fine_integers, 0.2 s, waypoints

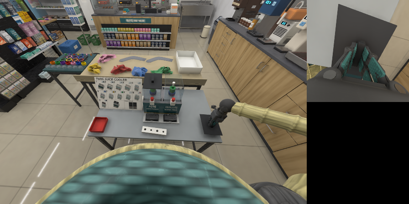R 536 -459 67, 0 0 -100, -7 -100 0, 17. Base. Head 1 50. Camera 127 0 814, 64 2 -77, 3 -100 0
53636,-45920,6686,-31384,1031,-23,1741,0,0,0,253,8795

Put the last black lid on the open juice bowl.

54520,-44859,11718,-31393,1029,-7,661,1,1,-2,249,8795
